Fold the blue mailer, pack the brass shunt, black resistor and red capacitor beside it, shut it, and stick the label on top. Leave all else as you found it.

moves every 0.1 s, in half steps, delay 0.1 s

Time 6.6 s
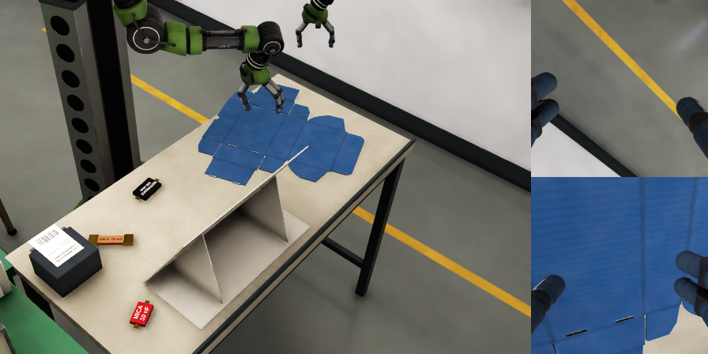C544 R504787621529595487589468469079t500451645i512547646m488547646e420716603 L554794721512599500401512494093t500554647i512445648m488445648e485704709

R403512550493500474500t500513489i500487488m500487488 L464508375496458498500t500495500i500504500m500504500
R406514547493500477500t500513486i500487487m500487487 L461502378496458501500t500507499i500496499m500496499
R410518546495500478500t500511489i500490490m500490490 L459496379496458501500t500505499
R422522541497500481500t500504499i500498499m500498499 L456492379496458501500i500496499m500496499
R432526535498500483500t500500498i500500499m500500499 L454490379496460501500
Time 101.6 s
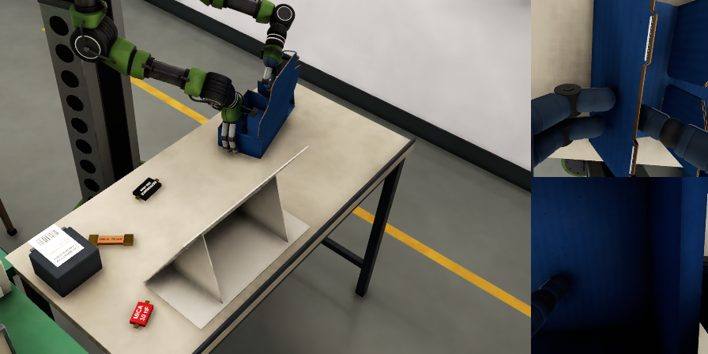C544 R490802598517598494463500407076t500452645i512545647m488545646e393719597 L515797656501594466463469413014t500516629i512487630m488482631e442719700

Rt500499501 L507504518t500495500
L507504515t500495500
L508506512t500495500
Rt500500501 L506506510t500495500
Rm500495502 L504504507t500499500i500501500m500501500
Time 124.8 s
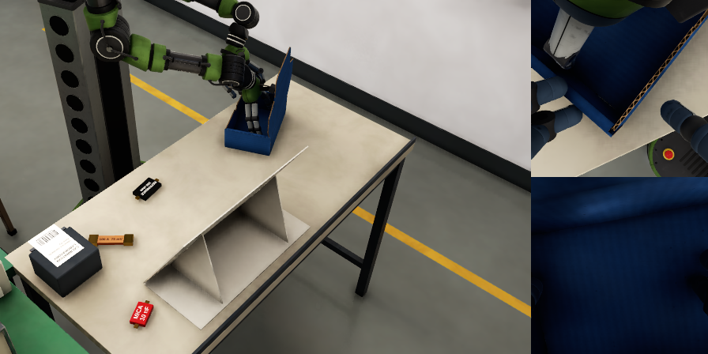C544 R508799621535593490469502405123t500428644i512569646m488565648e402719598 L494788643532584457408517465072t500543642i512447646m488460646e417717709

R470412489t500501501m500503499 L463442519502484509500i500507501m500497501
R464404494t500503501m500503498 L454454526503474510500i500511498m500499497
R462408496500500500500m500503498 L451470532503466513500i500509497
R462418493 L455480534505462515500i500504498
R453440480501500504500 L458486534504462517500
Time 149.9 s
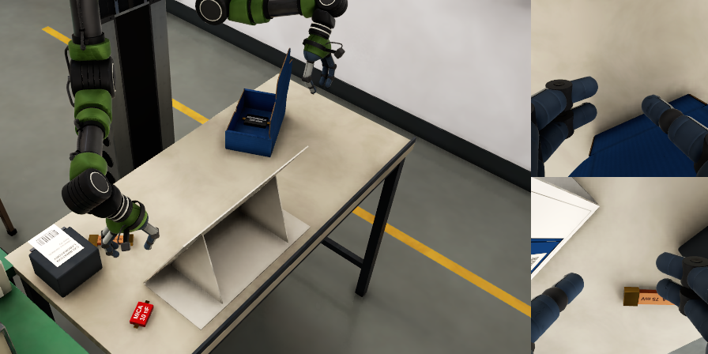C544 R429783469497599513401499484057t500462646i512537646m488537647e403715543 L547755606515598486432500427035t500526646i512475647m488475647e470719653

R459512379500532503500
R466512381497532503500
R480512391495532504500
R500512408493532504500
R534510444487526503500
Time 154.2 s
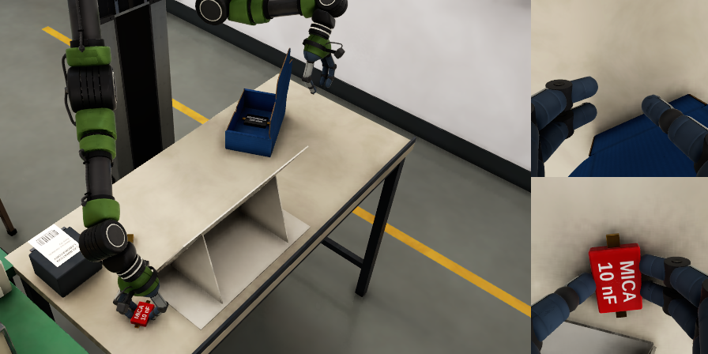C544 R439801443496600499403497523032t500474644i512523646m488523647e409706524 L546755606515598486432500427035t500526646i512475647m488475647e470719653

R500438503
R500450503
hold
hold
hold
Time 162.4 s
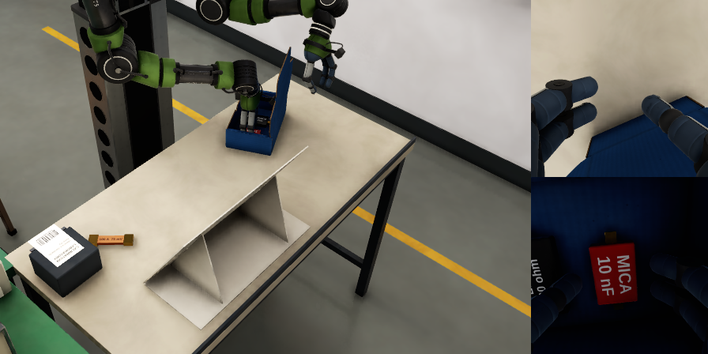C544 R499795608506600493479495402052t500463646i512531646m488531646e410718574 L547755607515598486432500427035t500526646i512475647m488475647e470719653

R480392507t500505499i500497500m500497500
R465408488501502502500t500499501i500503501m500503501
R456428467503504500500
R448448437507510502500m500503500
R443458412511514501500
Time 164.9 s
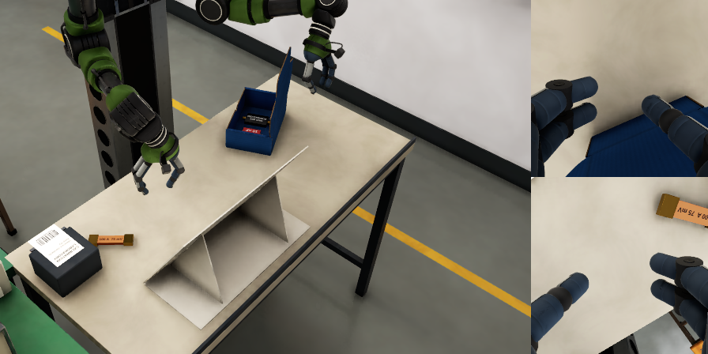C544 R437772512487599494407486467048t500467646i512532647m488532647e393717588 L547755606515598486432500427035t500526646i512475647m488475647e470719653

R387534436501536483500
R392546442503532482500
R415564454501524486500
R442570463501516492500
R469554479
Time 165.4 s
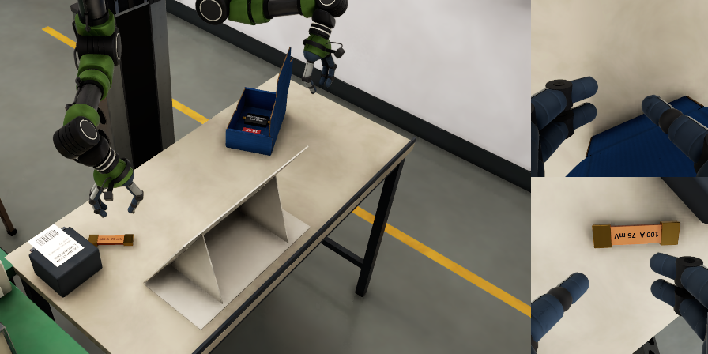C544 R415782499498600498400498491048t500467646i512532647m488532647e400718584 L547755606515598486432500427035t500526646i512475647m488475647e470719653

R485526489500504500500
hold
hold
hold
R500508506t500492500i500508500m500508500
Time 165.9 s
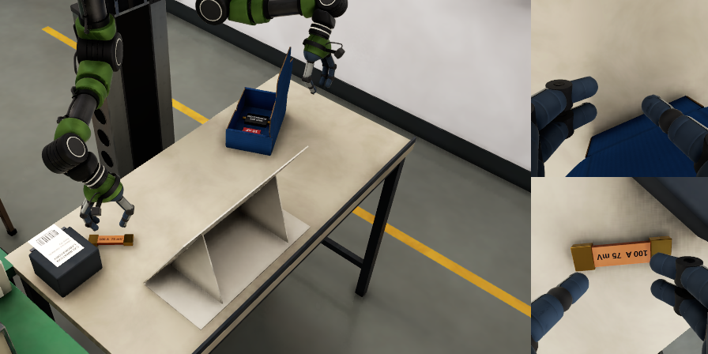C544 R413787497499600498400498494048t500467646i512532647m488532647e400718582 L547755606515598486432500427035t500526646i512475647m488475647e470719653

R502516509t500483500i500517500m500516500
R502524509t500477500i500524500m500523500
R501526507t500474500i500526500m500525500
R501526504t500477500i500520500m500524500
R500528503i500515499
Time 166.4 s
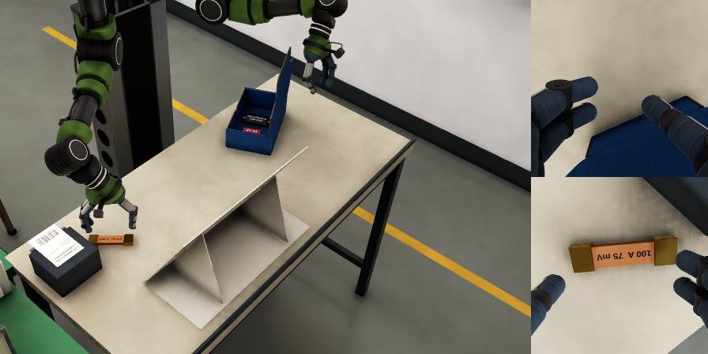C544 R413791498498600498400498494104t500439646i512560648m488559647e400718582 L547755606515598486432500427035t500526646i512475647m488475647e470719653

R498528501t500494499m500507499
R497530500
R496528498
R495528497
R495526497
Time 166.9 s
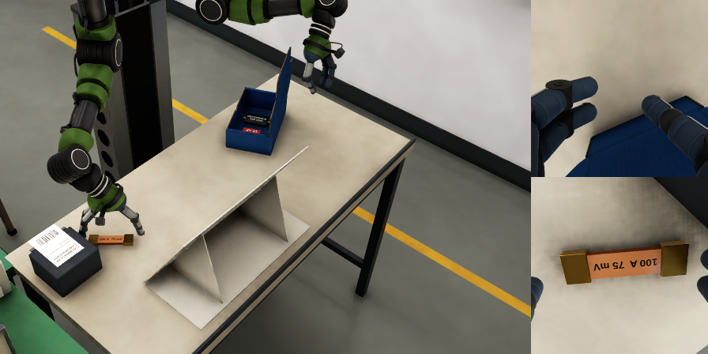C544 R413798498498600498400498494124t500429645i512570647m488570647e400719580 L547755606515598486432500427035t500526646i512475647m488475647e470719653

R496522498
R497518500
R498514501
hold
hold
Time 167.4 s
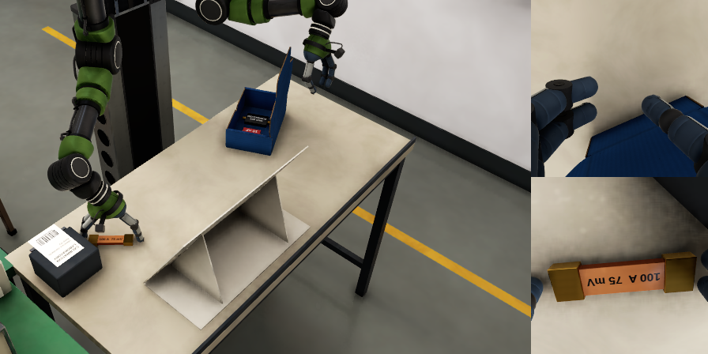C544 R413803497498600498400498494124t500429645i512570647m488570646e400719579 L547755606515598486432500427035t500526646i512475647m488475647e470719653

hold
R498502501t500505500i500496500m500495500
hold
Rt500506500i500496500m500495500
R498500501t500506501i500496500m500495500
Rt500507501i500496500m500495500
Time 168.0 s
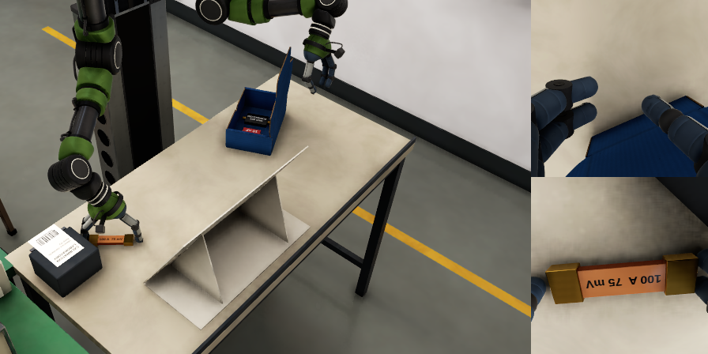C544 R413803497499600498400499494115t500433645i512566647m488565647e400719579 L547755606515598486432500427035t500526646i512475647m488475647e470719653

Rt500506501i500496500m500495500
Rt500506500i500496499m500495500
R498500501t500501500i500496499m500499500
Rt500506502i500497501m500495501
Rt500517503i500490502m500488502
Rt500527502i500483503m500481502
Rt500528502i500481503m500479502
Rt500528501i500480502m500478501
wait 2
R498496501
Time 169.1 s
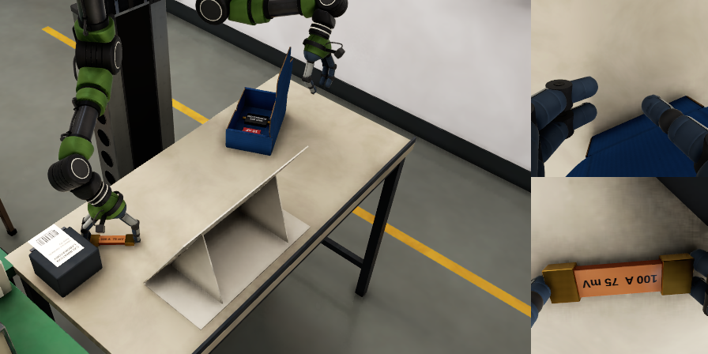C544 R413803497499600498400499494106t500438645i512561647m488561646e400719579 L547755606515598486432500427035t500526646i512475647m488475647e470719653

R498492501
R500480503
R500466503
R502448506
R504436507
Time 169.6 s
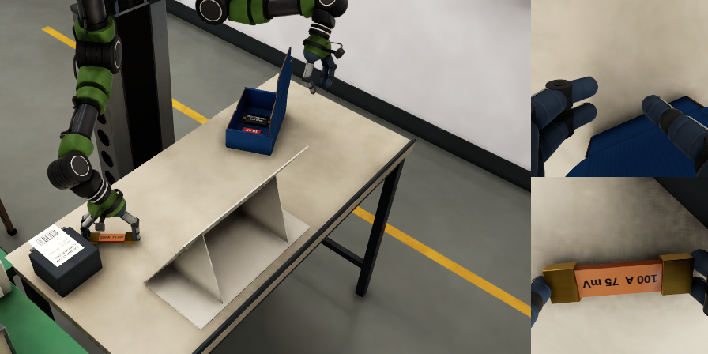C544 R413799498498600498400498494105t500438645i512561647m488561646e400719581 L547755606515598486432500427035t500526646i512475647m488475647e470719653

R504450507
R501472504
hold
R500496500
hold
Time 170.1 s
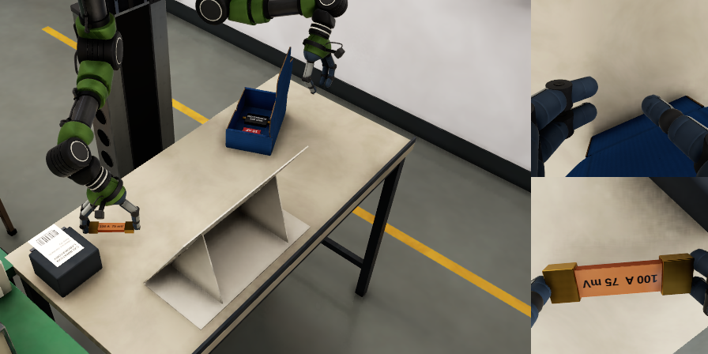C544 R413792499498600498400498494105t500438645i512561647m488561646e400718583 L547755606515598486432500427035t500526646i512475647m488475647e470719653

R501494502
R508480506500496500500
R519464513501492502500
R542456524504486505500
R568458536508480509500
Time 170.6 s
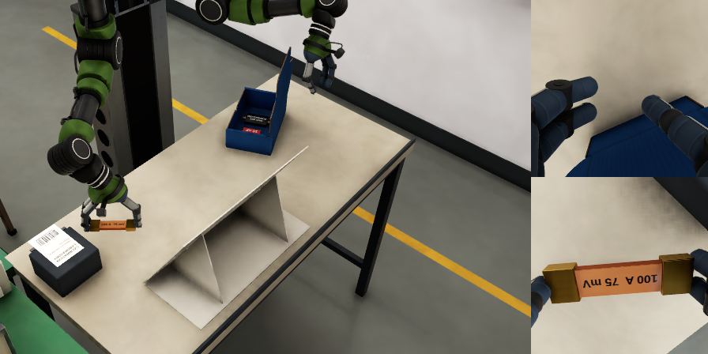C544 R416788500498600499400498491105t500438645i512561647m488561646e399718584 L547755606515598486432500427035t500526646i512475647m488475647e470719653

R593468549510472512500
R606476559510466512500
R608482573512462511500
R600486585511458506500
R588488599510456502500
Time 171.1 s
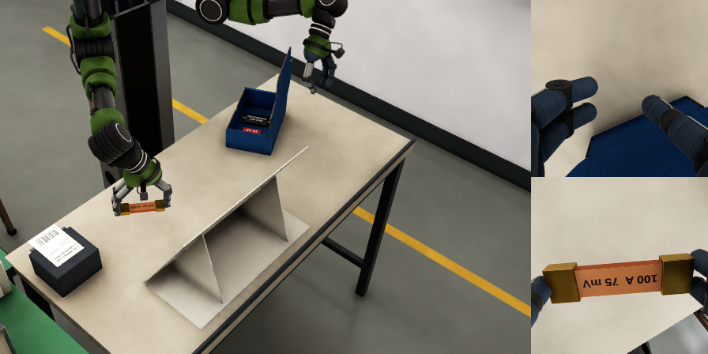C544 R437782512488599505406490467105t500438645i512561647m488561646e394718583 L547755606515598486432500427035t500526646i512475647m488475647e470719653

R574490610509456498500
R563490620509456495500
R552490624509456492500
R544490628509456489500
R537490629508456488500
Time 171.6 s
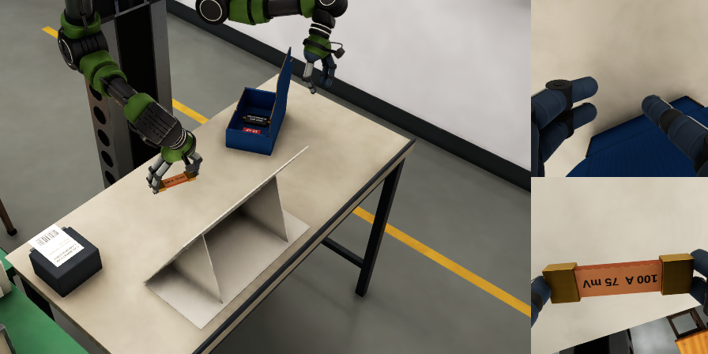C544 R452780537487599506422494437105t500438645i512561647m488561646e386717585 L547755607515598486432500427035t500526646i512475647m488475647e470719653

R536492630507458486500
R540492629505460488500
R544492628505462488500
R550490626504464489500
R556490623501468489500
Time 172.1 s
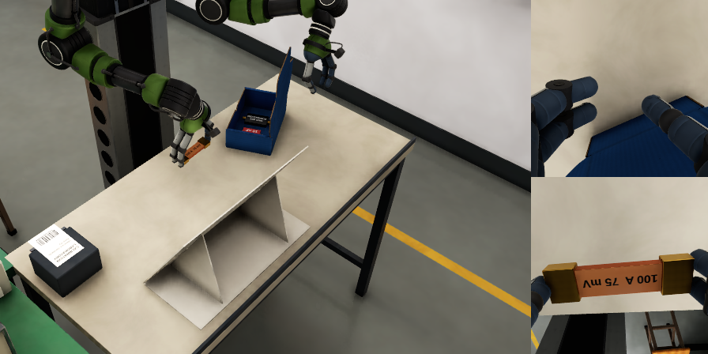C544 R462778565493600506445501416105t500438645i512561647m488561646e377716580 L547755607515598486432500427035t500526646i512475647m488475647e470719653

R563490620499470490500
R571490616499474490500
R575492612498478491500
R581494610498482491500
R584496607496484493500
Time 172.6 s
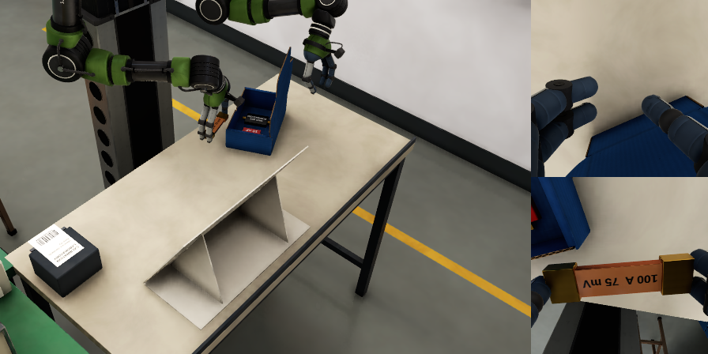C544 R477777590499600503464502407105t500438645i512561647m488561646e387718571 L547755606515598486432500427035t500526646i512475647m488475647e470719653

R585504601495484491500
R581514594493486492500
R568528579495488494500
R554536562496492495500
R538542544499494496500
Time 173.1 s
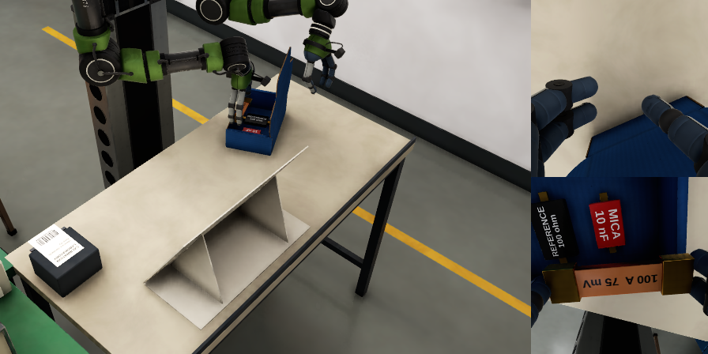C544 R494780610503600498475499403105t500438645i512561647m488561646e406719573 L547755607515598486432500427035t500526646i512475647m488475647e470719653

R528542529500496497500
R520544520500496497500
R513544512
R508548509
R505548506
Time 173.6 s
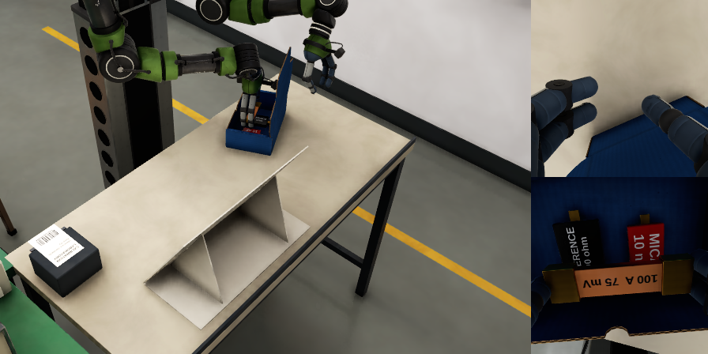C544 R500791616504600497478498403105t500438645i512561647m488561646e413718576 L547755607515598486432500427035t500526646i512475647m488475647e470719653

R503544503
R498536501
R497522500
hold
hold
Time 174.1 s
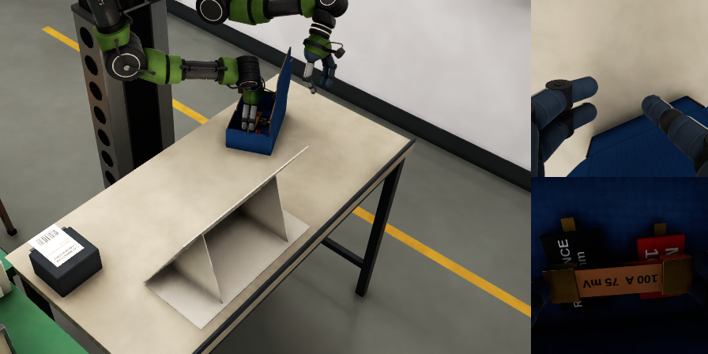C544 R501799617504600497478498403105t500439645i512561647m488561646e416717576 L547755607515598486432500427035t500526646i512475647m488475647e470719653

hold
Rt500513502i500490502m500488502
Rt500501500i500500501m500500501
Rt500499500i500501500m500501500
Rt500497500i500502500m500502500
Rt500497500i500503500m500503500
R497500500t500492500i500507500m500507500
Rt500494500i500505500
Rm500503500
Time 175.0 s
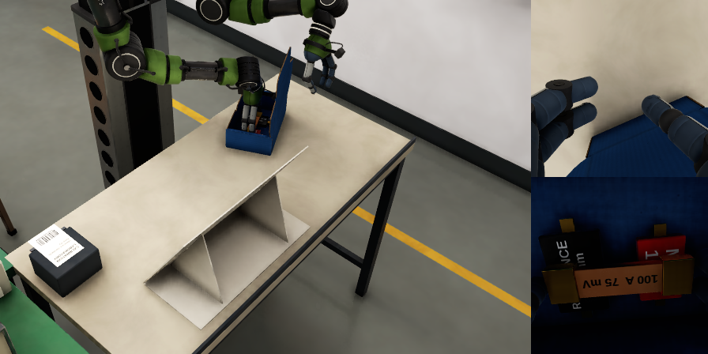C544 R501799617504600497478498403121t500431645i512569647m488568646e416718576 L547755607515598486432500427035t500526646i512475647m488475647e470719653

hold
hold
R497492500
R497478500
R496454501
R494426502t500501501
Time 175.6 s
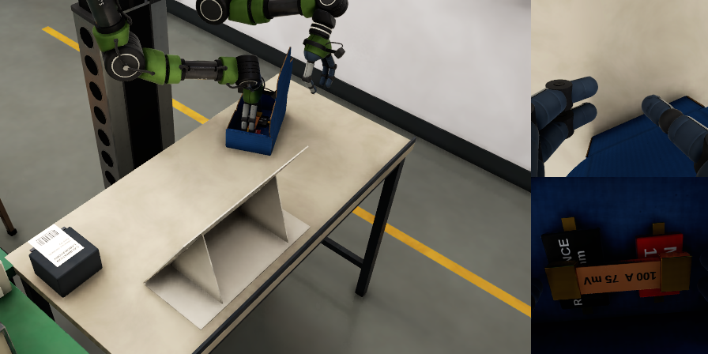C544 R501796617505600497478499403124t500429645i512570647m488570646e415718576 L547755607515598486432500427035t500526646i512475647m488475647e470719653

R489408502 L488482492503502492500
R484404503 L472454479510502478500
R483412502 L456428467514502467500
R485428497 L442414460515500466500
R485442489499502498500 L430414455509498477500
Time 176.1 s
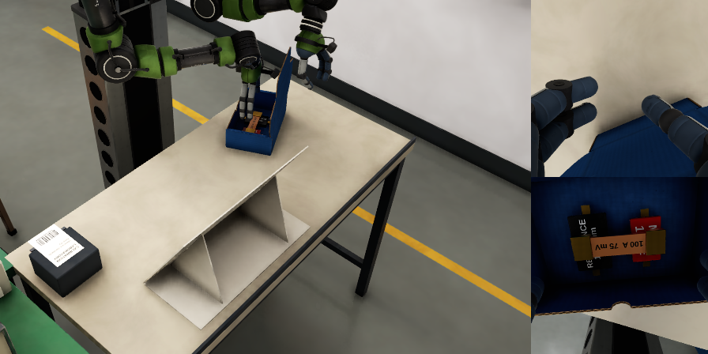C544 R498777617505600498478499403123t500430646i512570647m488570646e410718575 L541745602530595493432516428035t500526646i512475647m488475647e465718657

R482452482497504497500 L419422451502496496500
R470466465498508494500 L413434451493492514500
R454480447498512491500 L410448454487490527500
R443492422497516490500 L412462457485488534500
R439500399497520490500 L416472461483488538500
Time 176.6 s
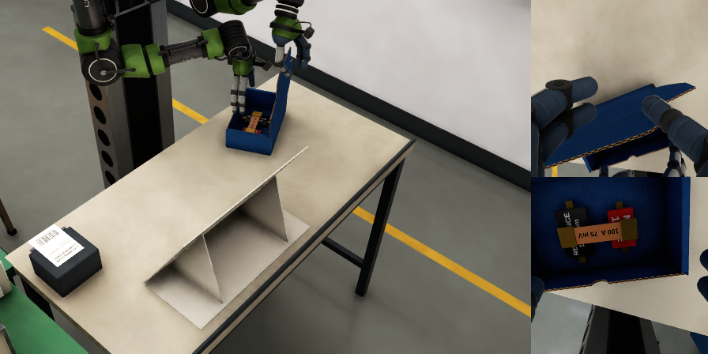C544 R491770608509599495471498404123t500430646i512570647m488570646e398719571 L523731592522597490436507424035t500527646i512475647m488475647e466718660

R445504384497524490500 L420482469484488540500
R455506375496524493500 L420494474481490540500
R467504370496524495500 L422512486485492534500
R477502366497524497500 L428534499487496525500
R483500367497526497500 L442558516494500511500
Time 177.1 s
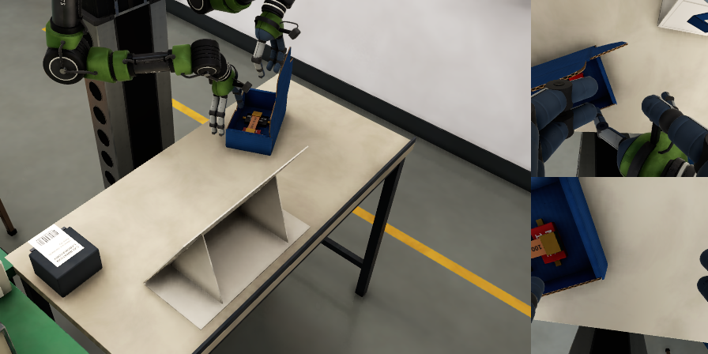C544 R482771580513599492454499411123t500430646i512570647m488570646e381717572 L505731586497598480443482420035t500527646i512475647m488475647e461717666

R483500367497526497500 L456582532499506498500
R480500367497524497500 L470598545504510486500
R476502365497524497500 L480606554507512478500
R472504366496524495500 L486610557511514472500
R467504367496526495500 L490612559511514470500
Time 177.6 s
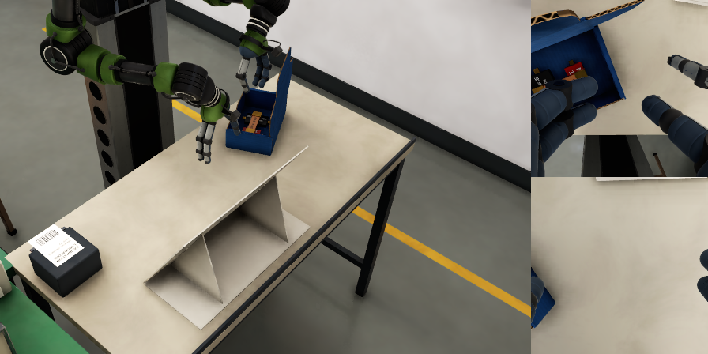C544 R477771551514598489438500421123t500430646i512570647m488570646e381717580 L498752595505598483436490424035t500527646i512475647m488475647e448710680

R471504393496520495500 L492592549508514475500
R482502436496512498500 L495554531505508485500
R492502475
hold
hold
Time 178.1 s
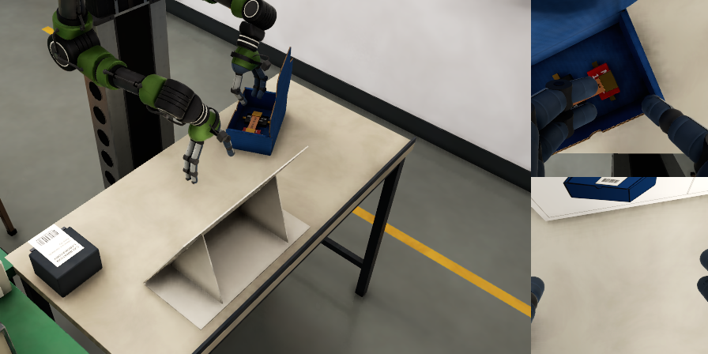C544 R474771537515598486431500427123t500430646i512570647m488570646e384717583 L498764602515598486431500427035t500527646i512475647m488475647e444706687

hold
hold
R500500500
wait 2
B498500503
R500500500 B494500513
B488500528
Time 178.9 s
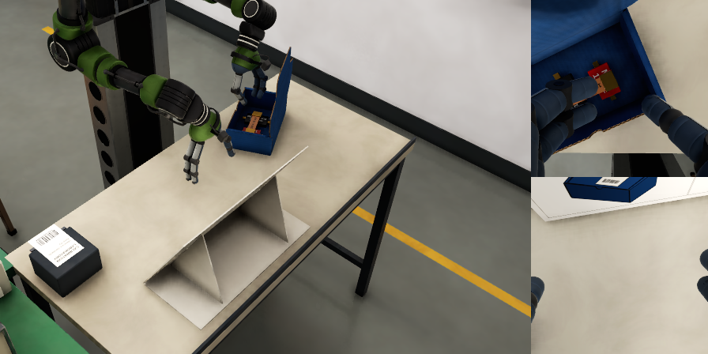C544 R475772538515598486433500426123t500430646i512570647m488570646e384717583 L497764603515598486432500426035t500527646i512475647m488475647e443706688

R497498503 B482500542
B476499553
B472499562
B469499569
B468499572
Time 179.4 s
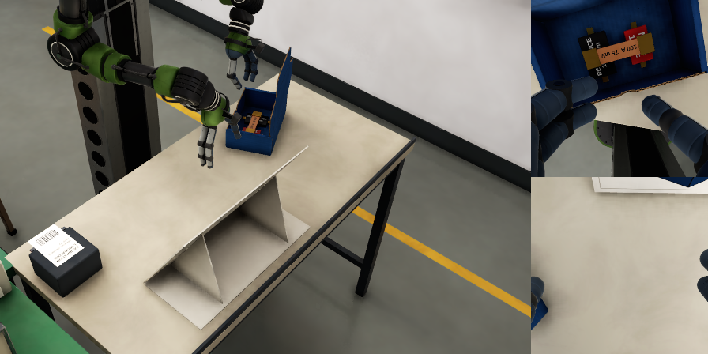C544 R481772559518598489449500414123t500430646i512570647m488570646e383717584 L490764628518598490449500414035t500527646i512475647m488475647e419706699

B468498572
B470498569
B473499563
B477499554
B481499543
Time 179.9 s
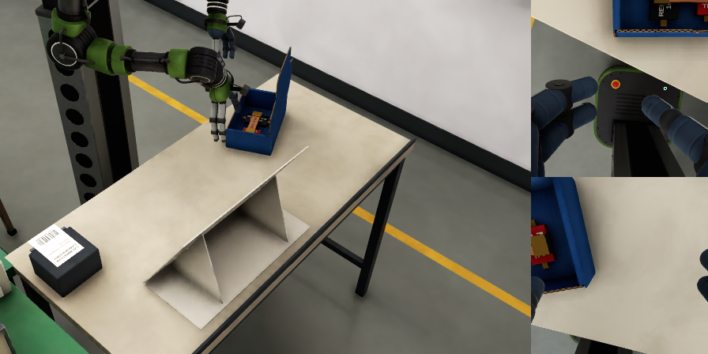C544 R483771585520598494472500404123t500430646i512570647m488570646e382717585 L474764654520598494472500404035t500527646i512475647m488475647e388706705

B487500530
B494500515
hold
hold
hold
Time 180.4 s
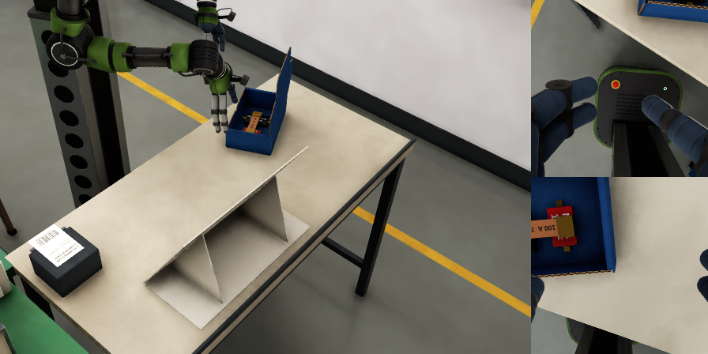C544 R483772591520598495478500403123t500430646i512570647m488570646e382717585 L470764659520598496478500403035t500527646i512475647m488475647e381706705

hold
hold
R497496500499498498500m500498501 L500498500499502498500
R511490491499486493500t500508500i500492500m500490501 L526496496499514496500
R524484482498474486500t500511499i500489499m500487500 L554494493501526492500
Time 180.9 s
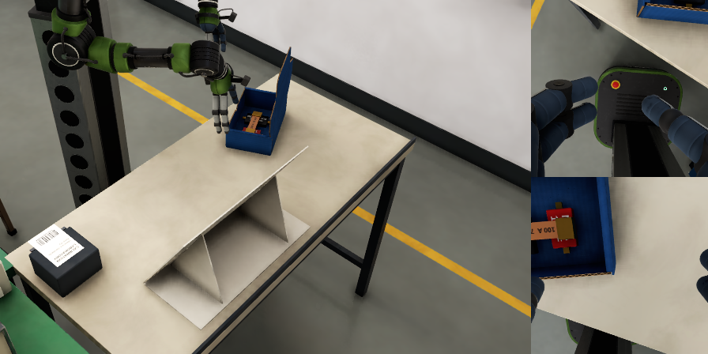C544 R483771590522598495480500402118t500432646i512568647m488567647e382717585 L471764659521598495475500403035t500527646i512475647m488475647e382707704

R535482473500466482500t500511499i500490499m500489499 L577492492500534487500
R538484470499462480500t500511500i500489500m500490500 L587494494498536483500
R535490467497462479500t500512500i500488500m500488500 L591494498497534481500
R531494465496462480500t500512500i500488500m500488500 L592496503496534480500
R528498462496462480500t500512500i500488500m500488500 L595496506496532477500
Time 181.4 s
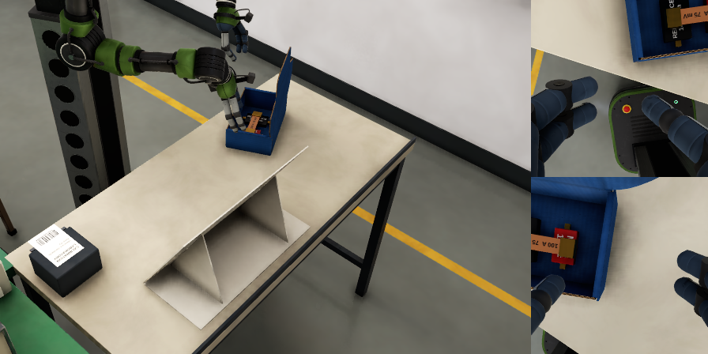C544 R491768584537593502508499400080t500451645i512549647m488547647e388718586 L490763657531594487451503413035t500527646i512475647m488475647e397714696

R527498461496462480500t500512500i500488500m500488500 L596496507496532477500
R529500460497462479500t500512500i500488500m500488500 L594496508495532476500
R530500461497462479500t500512500i500488500m500488500 L593496510493532477500
R531498463496462480500t500511500i500488500m500489500 L586494508493532477500
R530494464496462480500t500504499i500497499m500497499 L582492506493532480500
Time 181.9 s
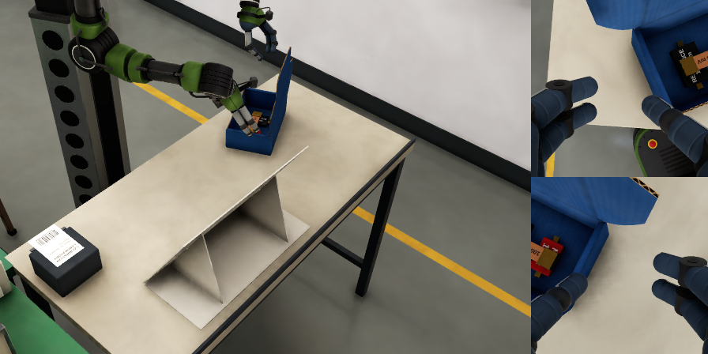C544 R498768575549586513536493407044t500469646i512531647m488530647e398719584 L512762659542587473432510427035t500527646i512475647m488475647e414718691

R532484467497462481500t500511497i500492498m500491498 L571490502493534482500
R533472474499462480500t500502500i500499500m500499500 L560488499491534484500
R534462487498468483500t500508498i500493499m500493499 L545488491493536485500
R533460501500474487500t500498501i500499501m500500501 L535488483492534488500
R531470521499480490500t500504500i500497500m500497500 L524494466493532492500
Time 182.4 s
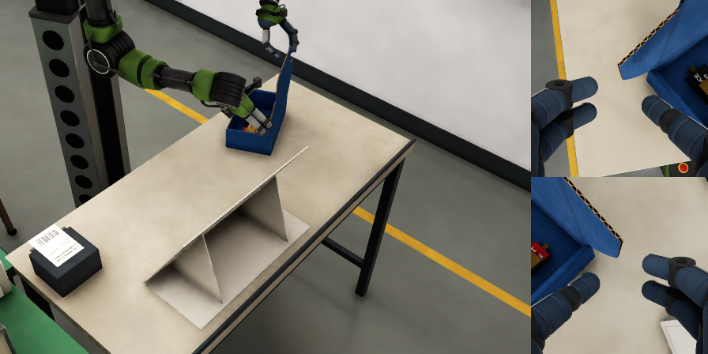C544 R506762571555579526558486420030t500477644i512524646m488523646e408719580 L525760657543579457417515447035t500527646i512475647m488475647e430719691

R531484539501484492500t500496502i500501501m500502501 L516502452495528494500
R529500555t500497501 L507512438496520495500
R525510560 L500518436497512497500
R514512544502498499500 L496514453
R505506522
